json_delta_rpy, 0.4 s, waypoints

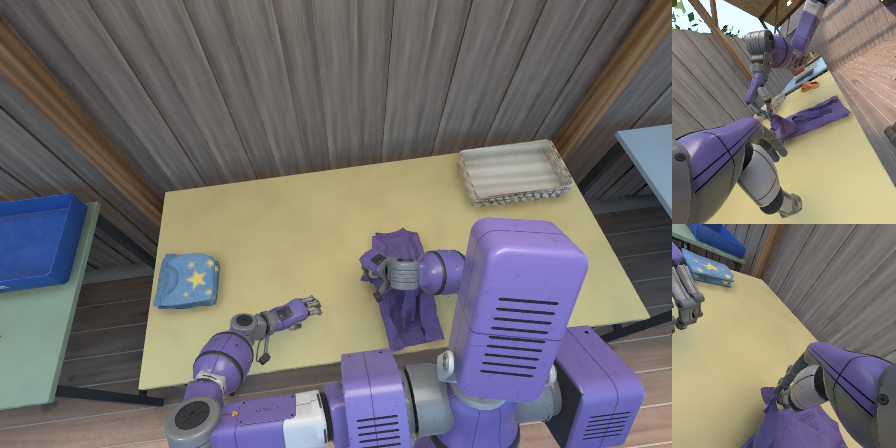R 430 126 909, 1 1 -100, 87 50 1, 0, tips 14 47 123, 22 54 127, 4 45 124, -12 47 122. L 326 329 883, 12 -28 -95, -41 86 -31, 57, tips 15 -11 124, 21 -83 125, 4 -83 125, -12 -83 121. Base. Camera 37 216 1943, 49 0 -87, -11 -99 -6

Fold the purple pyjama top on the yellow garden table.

{"right": {"position": {"x": -22.5, "y": -39.1, "z": 0.0}, "rotation": {"roll": -0.8, "pitch": 0.2, "yaw": -13.1}, "thumb": {"thumb_x": 5.5, "thumb_y": 30.6, "thumb_z": -17.2}, "index": {"index_x": -3.6, "index_y": -23.5, "index_z": -11.2}, "middle": {"middle_x": 1.8, "middle_y": -8.8, "middle_z": -5.5}, "ring": {"ring_x": 0.0, "ring_y": 0.7, "ring_z": 0.0}}, "left": {"position": {"x": 0.0, "y": 0.0, "z": 0.2}, "thumb": {"thumb_x": 0.1, "thumb_y": -0.1, "thumb_z": 0.0}, "index": {"index_x": 0.0, "index_y": -0.2, "index_z": 0.0}, "middle": {"middle_x": 0.0, "middle_y": -0.1, "middle_z": 0.0}, "ring": {"ring_x": 0.1, "ring_y": 0.3, "ring_z": -0.2}}, "base": {"forward": -0.5, "left": 0.6, "turn_left": 0.0}}
